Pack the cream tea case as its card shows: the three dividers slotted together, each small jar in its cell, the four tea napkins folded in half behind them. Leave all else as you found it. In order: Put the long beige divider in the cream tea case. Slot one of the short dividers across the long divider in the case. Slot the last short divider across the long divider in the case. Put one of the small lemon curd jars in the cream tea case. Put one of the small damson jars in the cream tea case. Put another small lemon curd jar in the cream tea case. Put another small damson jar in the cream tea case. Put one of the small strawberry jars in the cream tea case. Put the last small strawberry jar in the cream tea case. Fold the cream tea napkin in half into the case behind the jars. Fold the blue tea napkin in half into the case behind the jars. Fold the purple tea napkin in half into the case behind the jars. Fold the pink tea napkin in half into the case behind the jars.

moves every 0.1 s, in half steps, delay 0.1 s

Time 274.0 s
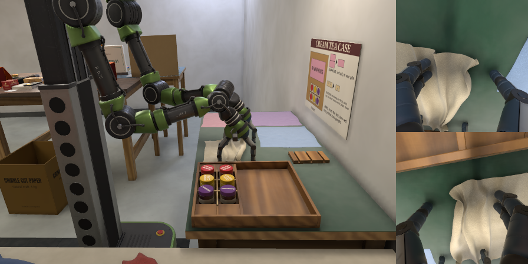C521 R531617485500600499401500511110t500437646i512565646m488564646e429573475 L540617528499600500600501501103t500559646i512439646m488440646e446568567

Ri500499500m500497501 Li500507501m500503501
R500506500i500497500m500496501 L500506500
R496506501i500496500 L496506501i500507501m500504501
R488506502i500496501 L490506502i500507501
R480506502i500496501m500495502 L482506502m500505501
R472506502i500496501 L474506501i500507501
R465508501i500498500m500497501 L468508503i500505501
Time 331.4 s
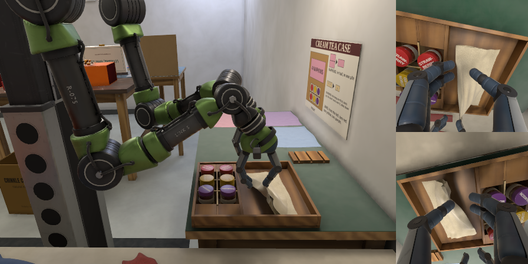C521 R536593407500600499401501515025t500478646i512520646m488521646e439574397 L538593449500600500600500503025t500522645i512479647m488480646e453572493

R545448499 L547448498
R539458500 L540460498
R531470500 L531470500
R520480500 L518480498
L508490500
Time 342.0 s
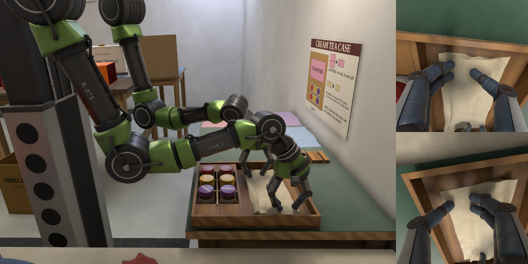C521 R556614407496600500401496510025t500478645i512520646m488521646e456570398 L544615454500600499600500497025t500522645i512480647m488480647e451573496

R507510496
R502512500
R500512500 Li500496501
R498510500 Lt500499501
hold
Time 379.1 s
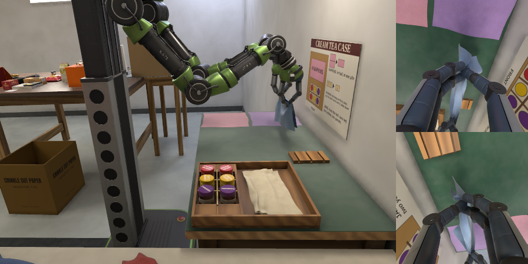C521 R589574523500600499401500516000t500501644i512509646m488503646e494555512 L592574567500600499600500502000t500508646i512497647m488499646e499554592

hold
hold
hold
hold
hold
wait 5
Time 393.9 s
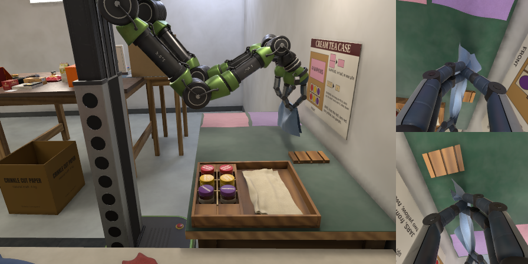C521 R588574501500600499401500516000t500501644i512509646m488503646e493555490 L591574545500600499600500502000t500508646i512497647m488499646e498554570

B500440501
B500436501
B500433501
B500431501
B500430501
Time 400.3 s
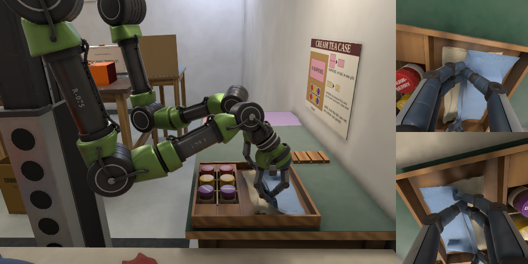C521 R545608409500600499401500515000t500501644i512509646m488503646e446573389 L543608454500600499600500502000t500508646i512497647m488499646e449573490

R474516501 L474520501
R482512500 L482512502
hold
hold
R498502500
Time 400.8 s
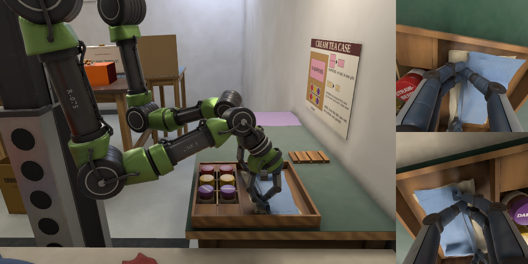C521 R540611409500600499401500515000t500502643i512506645m488503646e442574388 L538611454500600499600500502000t500508646i512497647m488499646e445574491

L498502500
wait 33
Rt500514491i500488494m500486493 Lt500479488i500517491m500515492
Rt500501497i500498498m500497497 Lt500491494i500505496m500503496
Rt500484502i500509501m500511500 Lt500505499i500490500m500489500
Rt500478502i500514501m500516500 Lt500512500i500485500m500487500
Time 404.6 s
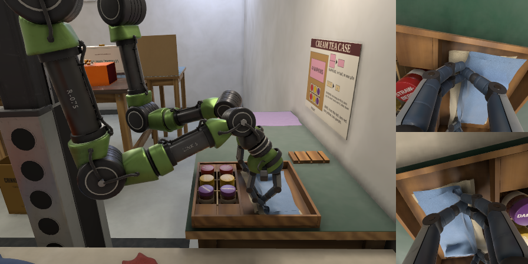C521 R540611409500600499401500515000t500500643i512507645m488504646e442574388 L538612454500600499600500502000t500508645i512497646m488498646e445574491

Rm500514501 Lt500514501i500483500m500482501
Rt500488501m500510501 Lt500509501i500489500m500488501
Li500495500
Lm500498500
hold
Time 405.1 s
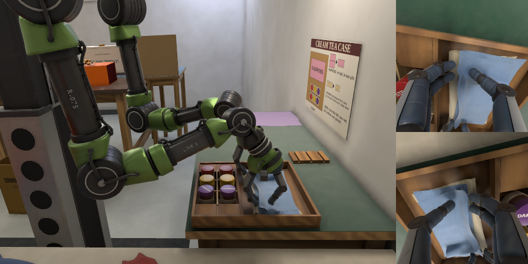C521 R540611409500600499401500515024t500479645i512520646m488520646e442574388 L538612454500600499600500502023t500521646i512481646m488481646e445574491

hold
R492500500 L496500501
R480498500 L494496499
R470496502 L492492500
R466492503 L490488500
R470486502 L490484500
R476484501 L490482502
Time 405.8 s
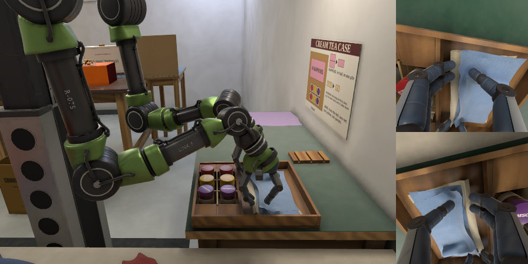C521 R536610409500600499401501515024t500479645i512520646m488520646e438574387 L537610454500600499600500502023t500521646i512481646m488481646e444574492

R482482502 L492480502
R486480501 L492480502
R490478500 L492478500
R492478500 L494476499
R494478501 L496478499
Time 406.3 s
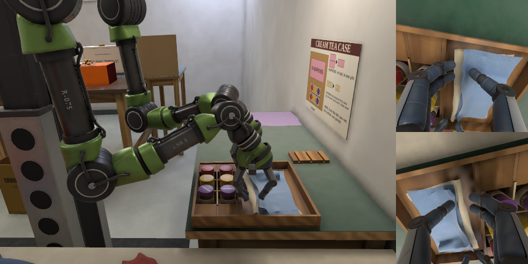C521 R533606409500600499401500515024t500479645i512520646m488520646e437574386 L536606454500600499600500502023t500521646i512481646m488481646e444574492

R496480501 L498480500
R498486500 L498486500
hold
hold
R498500500
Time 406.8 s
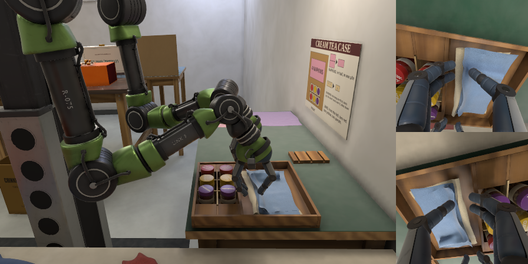C521 R533602409500600499401500515024t500479645i512520646m488520646e437574386 L536603454500600499600500502023t500521646i512481646m488481646e445574491

hold
hold
R504496501t500492500i500508500m500508500 L504494501t500508500i500492500m500492500
R511488502t500484500i500517500m500517500 L511488502t500516500i500484500m500484500
R521478502t500482500i500518500m500518500 L521476504t500519500i500481500m500481500
R529470502 L530470506t500513500
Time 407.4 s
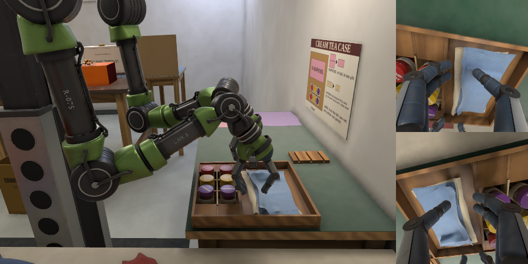C521 R534601409500600499401500515051t500465645i512533647m488533647e439574387 L537601454500600499600500502049t500534646i512468647m488468647e447574491

R546468503t500494500 L545466511
R560468506 L561468516
R577478506500498502500 L578478520
R590488510 L593490523500500502500
R601498511500498502500 L602500527
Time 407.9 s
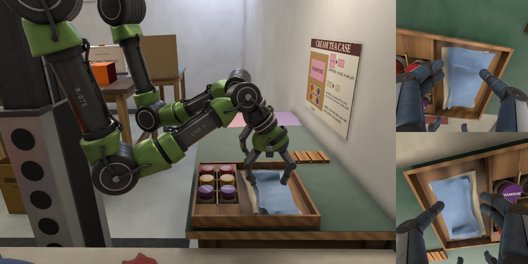C521 R545596410500600499401500515062t500460645i512539646m488539647e449573390 L548595457499600499600501502062t500540646i512461646m488461646e455572488

R605504513500498502500 L606504529500500502500
R607506512 L606506529
R605506513500498502500 L604506529500500502500
R597504512 L598506526
R588504510500498500500 L589506524
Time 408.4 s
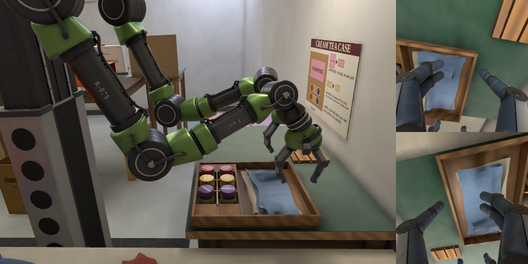C521 R566596413497600500401497514062t500460645i512539646m488539647e468567394 L569596462497600500600503502062t500540646i512461646m488461646e472567485

R573504509500498500500 L576504521
R561504508 L561504518500500500500
R544502505500498500500 L546502513
R531502504 L533502509
R519500502
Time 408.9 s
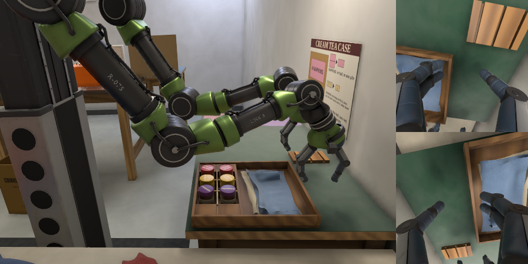C521 R580597414496600499401496512062t500460645i512539646m488539647e481560397 L583597466496600500600504502062t500540646i512461646m488461646e484561484

hold
hold
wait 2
B500501500
B500506500
B500512500
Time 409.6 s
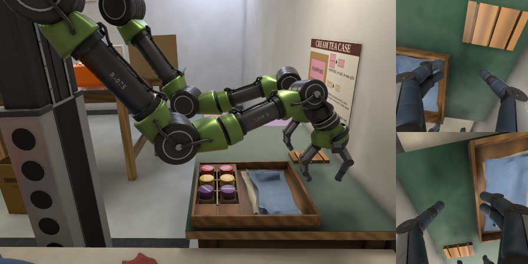C521 R582597415497600499401497512062t500460645i512539646m488539647e483559397 L585597467496600500600504502062t500540646i512461646m488461646e486560485

B500519500
B500525500
B500532500
B500537501
B500542501
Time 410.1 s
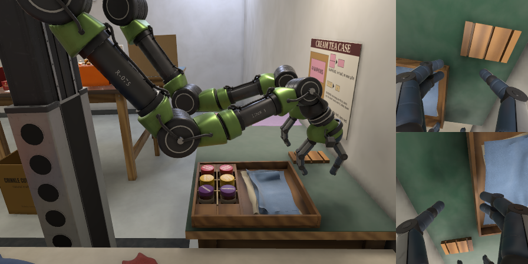C521 R582597425497600500401497512062t500460645i512539646m488539647e484559408 L585597477496600500600504502062t500540646i512461646m488461646e487560495

L498500502 B501547501
B501553500
B500557500
B500561501
B500564501
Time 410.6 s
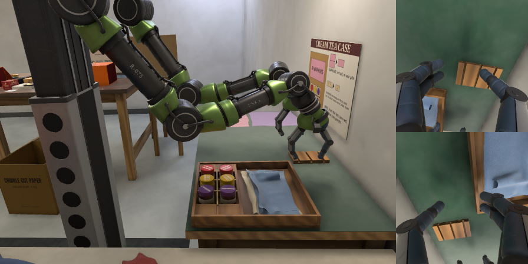C521 R584597452496600500401497512062t500460645i512539646m488539647e485559434 L587597503496600500600504502062t500540646i512461646m488461646e488560522

B501567501
B500569500
B500571501
B500572501
B501572501
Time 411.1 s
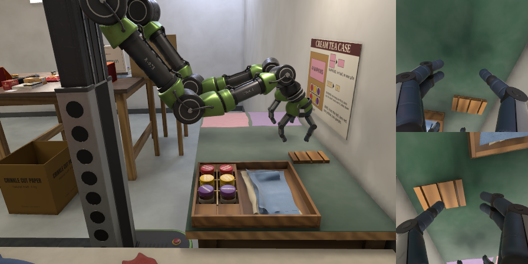C521 R585597488496600500401497512062t500460645i512539646m488539647e487559470 L588597540496600500600504503062t500540646i512461646m488461646e489560558

B501572500
B500571501
B500570501
B500568501
B501566500
